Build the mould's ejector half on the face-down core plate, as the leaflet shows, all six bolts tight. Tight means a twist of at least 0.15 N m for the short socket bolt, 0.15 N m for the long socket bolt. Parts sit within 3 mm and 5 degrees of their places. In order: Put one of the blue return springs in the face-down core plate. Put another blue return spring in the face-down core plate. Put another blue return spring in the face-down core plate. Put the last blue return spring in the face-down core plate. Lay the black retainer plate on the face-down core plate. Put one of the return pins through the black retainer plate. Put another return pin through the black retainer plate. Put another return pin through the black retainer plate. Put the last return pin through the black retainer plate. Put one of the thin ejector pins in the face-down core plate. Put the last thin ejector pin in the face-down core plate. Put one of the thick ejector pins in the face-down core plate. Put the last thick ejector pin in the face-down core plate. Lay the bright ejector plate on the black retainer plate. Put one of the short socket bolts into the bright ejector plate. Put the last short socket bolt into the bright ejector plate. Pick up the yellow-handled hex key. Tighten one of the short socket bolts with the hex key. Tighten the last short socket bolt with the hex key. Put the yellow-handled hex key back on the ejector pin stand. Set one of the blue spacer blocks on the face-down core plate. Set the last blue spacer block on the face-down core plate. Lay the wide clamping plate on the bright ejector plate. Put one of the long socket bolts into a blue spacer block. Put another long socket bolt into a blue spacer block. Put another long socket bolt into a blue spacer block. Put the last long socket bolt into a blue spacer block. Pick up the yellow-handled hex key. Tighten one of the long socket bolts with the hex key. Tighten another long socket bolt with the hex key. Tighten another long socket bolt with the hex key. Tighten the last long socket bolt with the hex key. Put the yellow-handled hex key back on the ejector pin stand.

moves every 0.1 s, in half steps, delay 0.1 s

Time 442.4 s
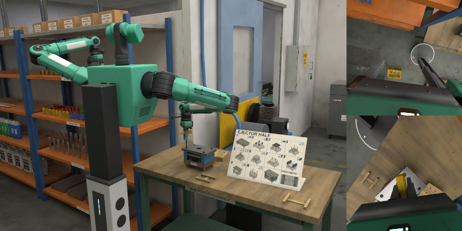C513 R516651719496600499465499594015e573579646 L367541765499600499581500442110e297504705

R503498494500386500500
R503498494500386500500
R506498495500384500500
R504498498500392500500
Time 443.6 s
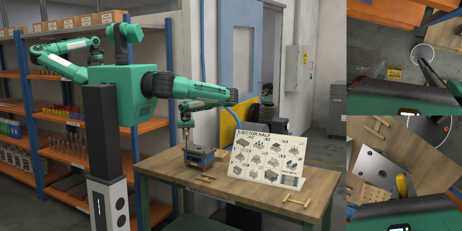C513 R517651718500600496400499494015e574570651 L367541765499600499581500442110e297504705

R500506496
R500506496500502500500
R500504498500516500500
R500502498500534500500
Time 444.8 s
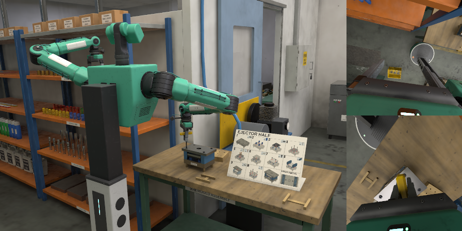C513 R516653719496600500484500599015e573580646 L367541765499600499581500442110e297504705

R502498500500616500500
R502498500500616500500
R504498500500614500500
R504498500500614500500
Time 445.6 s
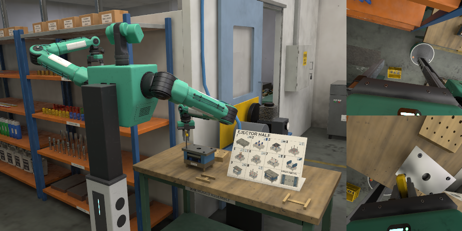C513 R517653720501600504600499499015e569592641 L367541765499600499581500442110e297504705

R504500496500614500500
R504500496500616500500
R503500494500614500500
R501500494500614500500
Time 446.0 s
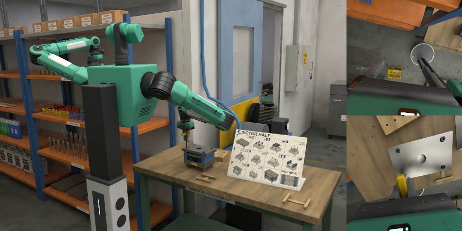C513 R518653719504600501555499417015e563603639 L366541765499600499581500442110e297504705

R501500494500614500500
R501498494500616500500
R499498494500616500500
R499500494500608500500
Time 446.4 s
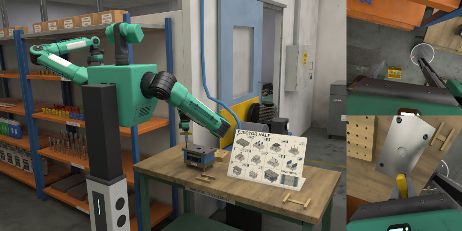C513 R518653718504600498482499402015e559609638 L367541765499600499581500442110e297504705

R500500496502566500500
hold
hold
R500500498500500500500
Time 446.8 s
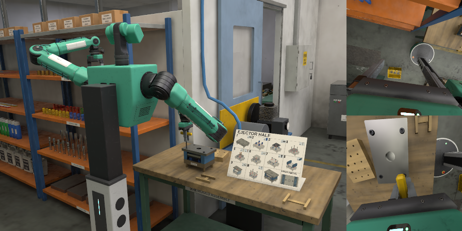C513 R518653718503600497445499416015e554615636 L366541765499600499581500442110e297504705

hold
R500498498500498500500
R502496498500486500500
R502494498500476500500
R502490496500478500500
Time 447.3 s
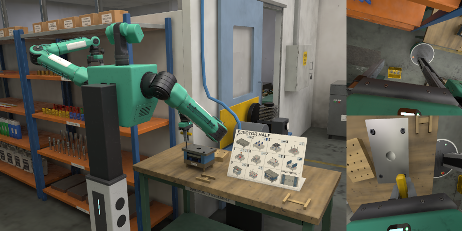C513 R518653718503600497448499414015e554614637 L367541765499600499581500442110e297504706

R502488496500478500500
R500490498500446500500
R500494502502408500500
R502498502502390500500
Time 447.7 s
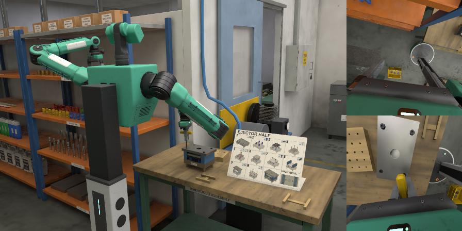C513 R518651718504600497473499404015e557611638 L367541765499600499581500442110e297504705

R500498500500386500500
R500498500500386500500
R498498500500384500500
R498498500500384500500
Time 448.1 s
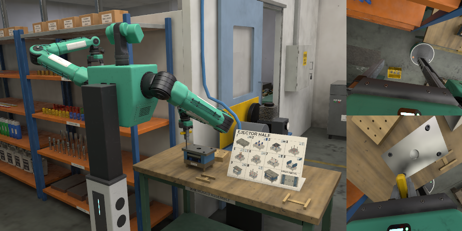C513 R518651719505600501554499416015e564602639 L367541765499600499581500442110e297504705

R498498500502388500500
R496496498500386500500
R496496496500384500500
R498498496500384500500
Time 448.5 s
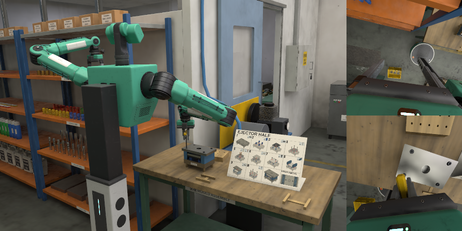C513 R517651720502600504600498498015e569592641 L367541765499600499581500442110e297504705

R498500496500386500500
R498498496500386500500
R498498496500386502500
R497498494500386502500
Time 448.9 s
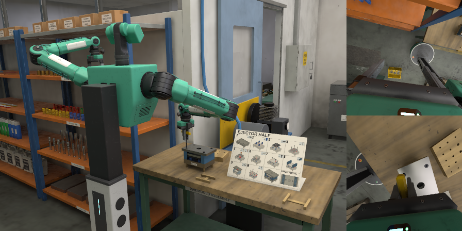C513 R516651720499600504574499567015e571587642 L367541765499600499581500442110e297504705

R499498492500386500500
R499496492500384500500
R499498494500384500500e504466520
R501498494500384500500
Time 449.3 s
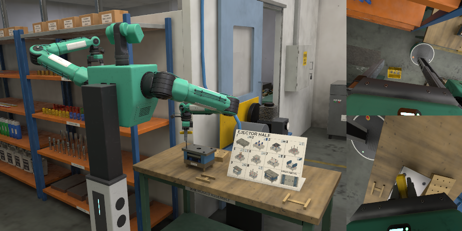C513 R516651719496600500497499600015e573581644 L367541765499600499581500442110e297504705

R503498494500386500500
R503498494500388500500
R503498494500386500500
R504498496500386500500
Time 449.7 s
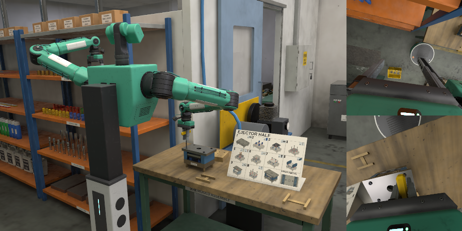C513 R516651718497600497422499562015e574574648 L367541765499600499581500442110e297504705

R504498498500394500500
R502498498500432500500
hold
R502498496
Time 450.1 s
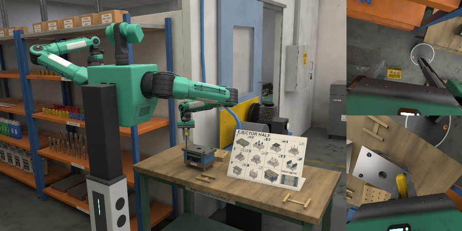C513 R517651718499600495400499496015e573570651 L367541765499600499581500442110e297504705

R502498496502500500500
hold
R500498498500500500500
R500498498
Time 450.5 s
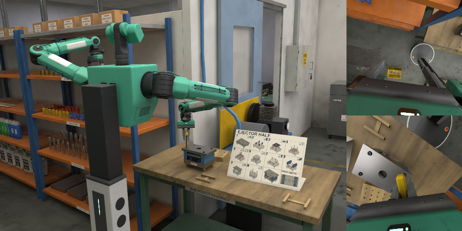C513 R517651718500600496400499494015e574570651 L367541765499600499581500442110e297504705

R500500498
R502504496
R502506496
R500506498500502500500
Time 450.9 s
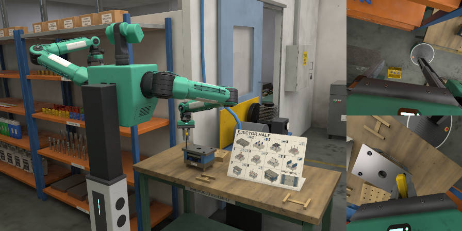C513 R517652718500600495400499494015e573571651 L366541765499600499581500442110e297504705

R500504498500514500500
R500502498500534500500
R498500498500568500500
R498500498502600500500
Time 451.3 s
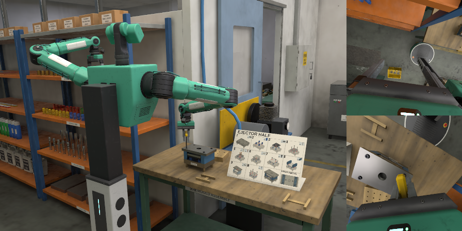C513 R517653718499600495400500507015e573572651 L367541765499600499581500442110e297504705

R498500498502612500500
R498498500500616502500
R498498500500616500500
R498498500500614500500
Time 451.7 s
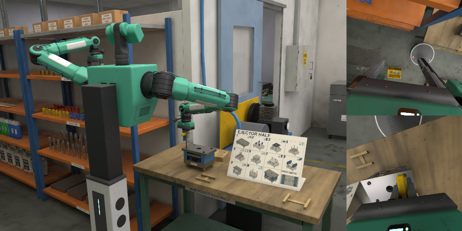C513 R516653718496600497436500577015e573577647 L367541765499600499581500442110e297504705

R500498500502612500500
R500498500502614502500
R502498502500614502500
R502498502500616500500e493524493
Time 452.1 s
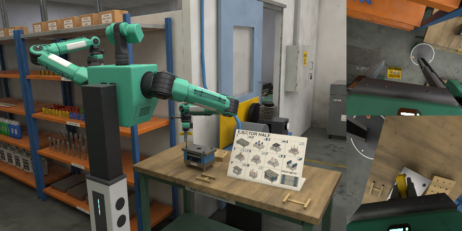C513 R516653719496600502516499599015e572583643 L366541765499600499581500442110e297504705

R502500500500616500500
R504500500500614500500
R504500500500616500500
R504498498500614500500
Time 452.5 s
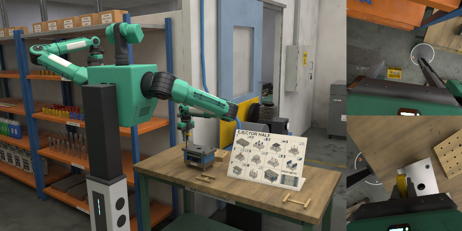C513 R517653720499600504586499551015e570589641 L366541765499600499581500442110e297504705

R504498498502614500500
R504500496502616500500
R504500496500614500500
R504500496500614502500
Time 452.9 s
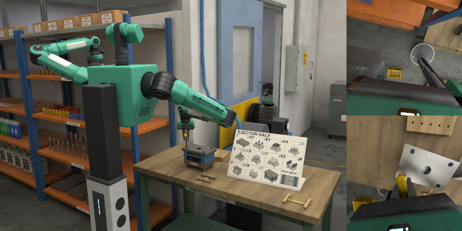C513 R517653720503600504594499467015e567597640 L367541765499600499581500442110e297504705

R503500494500614502500
R501500494500614500500
R501500494500614500500
R501500494500616500500
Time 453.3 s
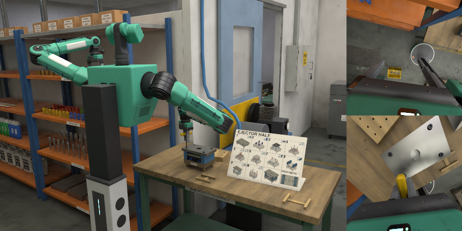C513 R518653719504600501536499407015e562605638 L367541765499600499581500442110e297504705

R499500494500614500500
R499500494500606500500
R499500494500566500500
hold
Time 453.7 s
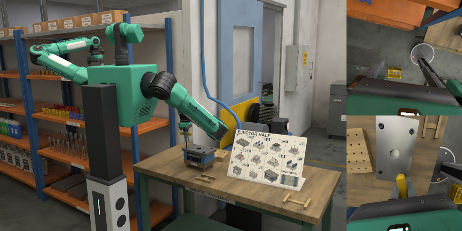C513 R518653718504600497454499411015e554614637 L366541765499600499581500442110e297504705

hold
R500500496500500500500
hold
hold
R502496498500486500500
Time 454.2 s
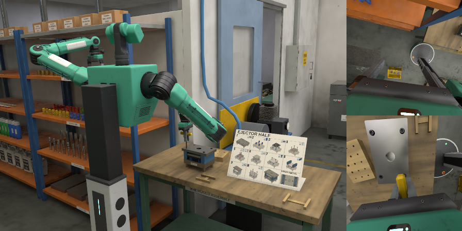C513 R518653718504600497445500417015e553616636 L367541765499600499581500442110e297504706

R502494498500474500500
R502490498500478500500
R502488498500480500500
R500490500500446500500e536452514
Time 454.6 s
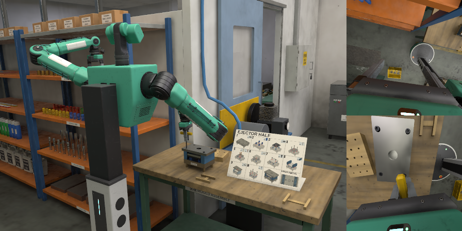C513 R518652718504600497456499410015e555614637 L367541765499600499581500442110e297504705

R500494500500408500500e550434514
R504496502500390500500
R500498500500386500500
R498498500500386500500
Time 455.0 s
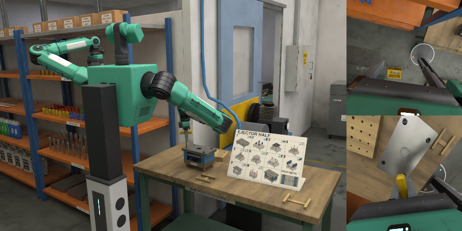C513 R518651719505600500525499403015e564601640 L367541765499600499581500442110e297504705

R498498500500384500500
R498498500500388500500
R498498500500386502500
R496498498500386502500
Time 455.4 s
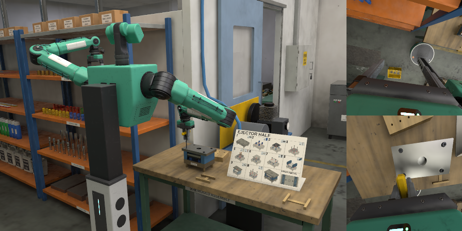C513 R518651720504600503585498447015e567595641 L366541765499600499581500442110e297504705

R498498498502388500500
R496498496502386500500
R495498494500386500500
R497498494500384500500
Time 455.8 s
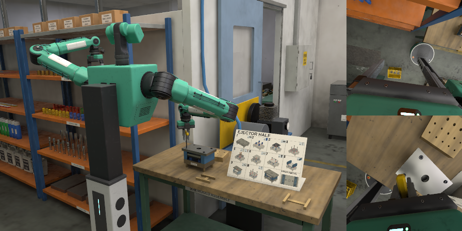C513 R517651720500600505596499529015e571588642 L367541765499600499581500442110e297504705

R498498496500386500500
R497498494500386500500
R499498494500384500500
R499498494500386500500
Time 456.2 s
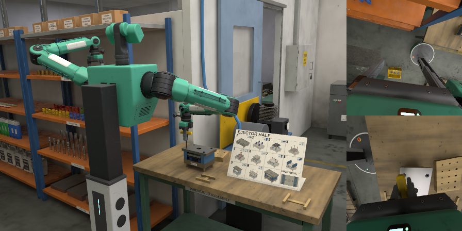C513 R516651719496600503539499592015e573582644 L367541765499600499581500442110e297504705

R499498492500388500500
R501496492500384500500e502468520
R503498494500386500500
R504498496500386500500
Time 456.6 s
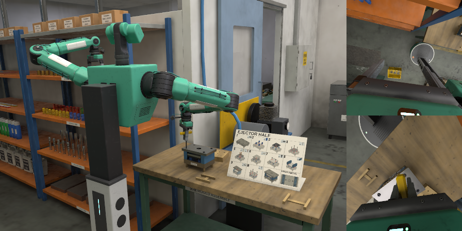C513 R516651718496600499455499589015e574576647 L367541765499600499581500442110e297504705

R505498493500386500500
R505498493500388500500
R504498496500394500500
R502498498500432500500
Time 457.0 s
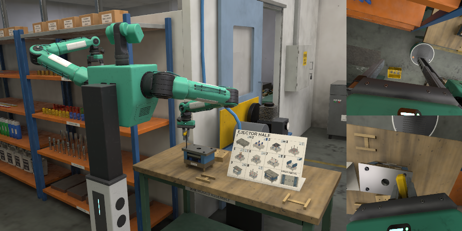C513 R517651718498600495403499524015e574571650 L367541765499600499581500442110e297504705

R500498498500476500500
hold
R502498496
hold
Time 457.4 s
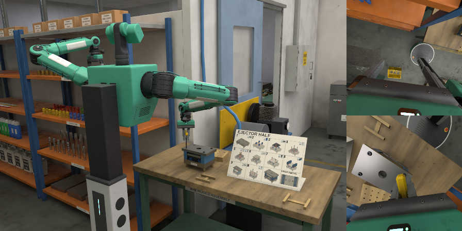C513 R517651718500600495400499494015e573569652 L366541765499600499581500442110e297504705

hold
R500500498
R500504498
R500508498
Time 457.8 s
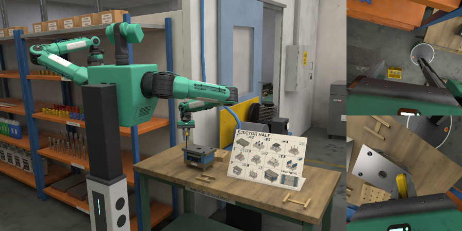C513 R517652718499600495400499495015e574569652 L367541765499600499581500442110e297504705

R500508498
R500504496502514500500
R500500496502536500500
R498500498500568500500
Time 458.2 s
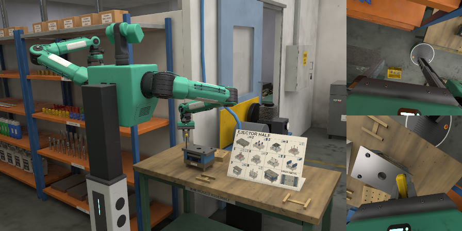C513 R517653718499600495400500507015e573571651 L367541765499600499581500442110e297504705

R498500498500598500500
R498500498500612502500
R498498500500616502500
R498498500500616500500e499520488
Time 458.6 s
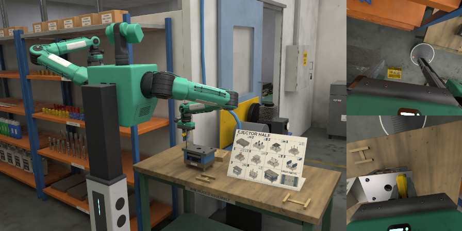C513 R516653718496600497427499569015e573574648 L366541765499600499581500442110e297504705

R498498500500616500500
R500498502500614500500
R500498502500614500500
R502498502500614500500
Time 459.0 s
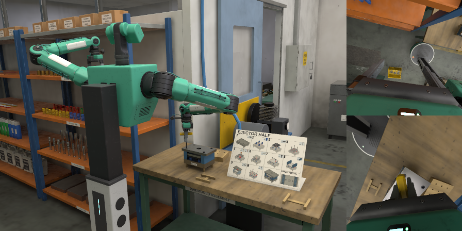C513 R516653719496600500506500600015e573580645 L366541765499600499581500442110e297504705

R502498500502616500500
R504500500502614500500
R504500500500614500500
R504500500500614500500
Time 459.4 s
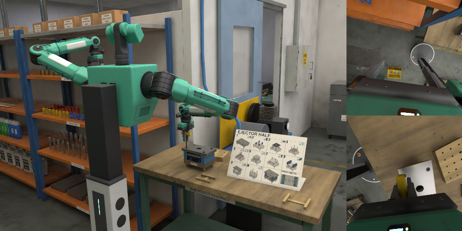C513 R517653720498600504580499560015e572586642 L366541765499600499581500442110e297504705

R504500498500614500500
R506500497500616500500
R506500495500616500500
R504500496502614500500
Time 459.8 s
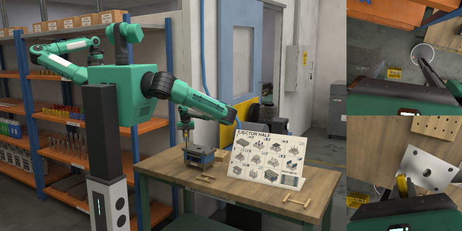C513 R517653720502600504597499477015e568593641 L367541765499600499581500442110e297504705

R503500494502614500500e481532496
R503500494500614500500
R503500494500616502500
R501500494500616500500
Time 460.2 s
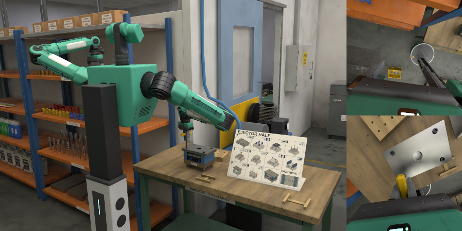C513 R518653719505600501546499411015e564601639 L367541765499600499581500442110e297504705

R501500494500616500500
R499500494500616500500
R499500494500608500500
R499500494500566500500
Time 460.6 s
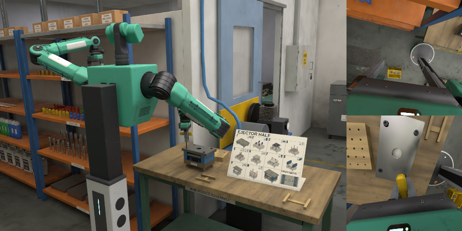C513 R518653718504600497462499407015e558610638 L366541765499600499581500442110e297504705

hold
R500500496502504500500
hold
hold
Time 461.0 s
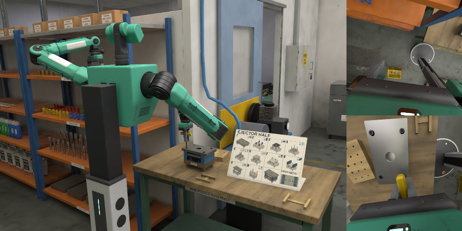C513 R518653718504600497444500417015e555613637 L367541765499600499581500442110e297504706

R502496498498486500500
R502494498498474500500
R502490498500478500500
R502488498500478500500
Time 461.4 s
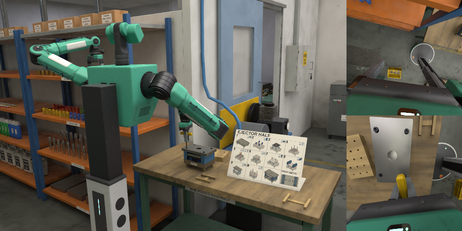C513 R518653718504600497455499411015e556612637 L367541765499600499581500442110e297504706

R502492500500446498500
R500494502500408498500
R500496502500390500500
R500498502500386502500
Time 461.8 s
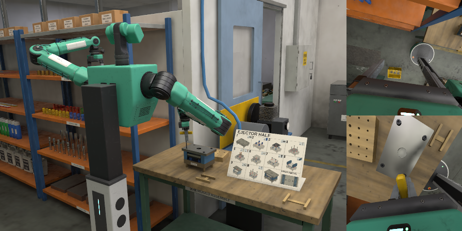C513 R518652719506600500515499401015e562605639 L367541765499600499581500442110e297504705

R498498500500386502500
R498496500502388500500
R498496500502386500500
R496498500500386500500
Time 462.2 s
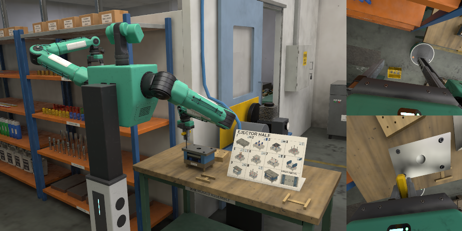C513 R518652719505600504579499438015e566598640 L367541765499600499581500442110e297504705

R496498498500386500500
R498498498500386500500
R498498496500386500500
R496498496500384500500
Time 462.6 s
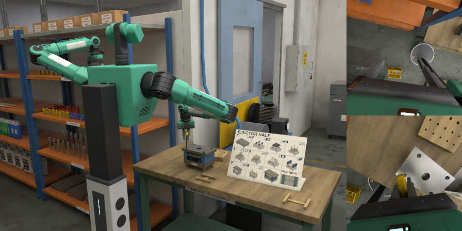C513 R517652720500600505598499519015e570591641 L367541765499600499581500442110e297504705

R495498494500386500500e512464513
R495498494500388500500
R497498494500386500500
R499498494500386500500
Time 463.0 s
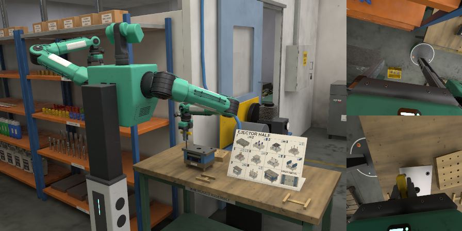C513 R516652719497600503549499587015e572583643 L367541765499600499581500442110e297504705

R499498492500384500500
R499498492500386500500
R501498494500386500500
R503498494500386500500
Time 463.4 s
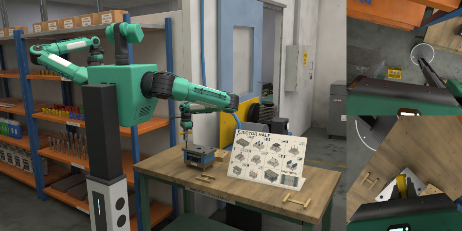C513 R516652718495600499465499594015e573578646 L367541765499600499581500442110e297504705

R503498494500386500500
R505498493500384500500
R505498493498386500500
R504498496500394500500
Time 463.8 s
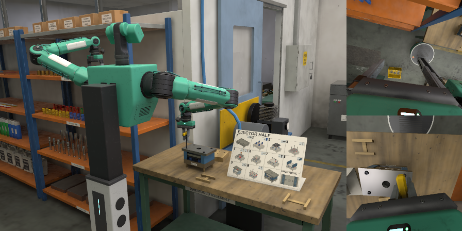C513 R517652718497600495406499534015e574573649 L367541765499600499581500442110e297504705

R502498498500434500500
R502498498500478500500
R502498496500496500500
R502498496
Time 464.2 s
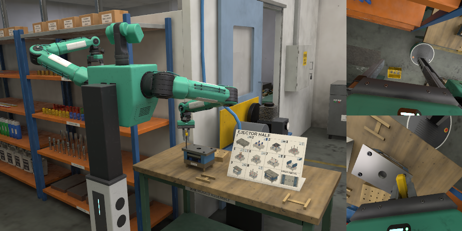C513 R517652718499600494400499494015e573570652 L366541765499600499581500442110e297504705

hold
R500500498
R500502498
R500504498
R500506498502502500500
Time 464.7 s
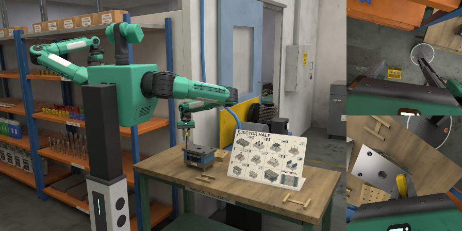C513 R517652718499600494400499494015e573570652 L367541765499600499581500442110e297504705

R500504496502514500500
R500500496502534500500
R498498498502568500500
R496498498500596500500e499516492
